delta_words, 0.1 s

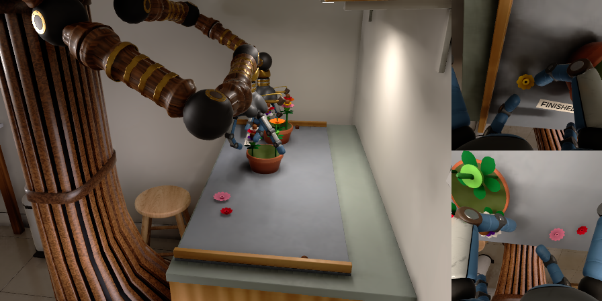R 56 516 1207, 1 100 0, -74 1 -68, 57, tips 0 -38 169, 145 0 158, 0 39 169, -146 0 158. L 156 636 1702, 2 99 -13, 81 -9 -58, 43, tips 0 31 162, 146 0 157, 0 -32 163, -143 0 160. Base. Camera 1511, -1 41 91, 100 3 0

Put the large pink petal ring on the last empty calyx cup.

R left 26 down 26 near 37 cw 3 tipleft 1 open 1t500499500i500500500m500500500r500500500 L right 0 close 1i500500500m500500500r497500497 B500500500
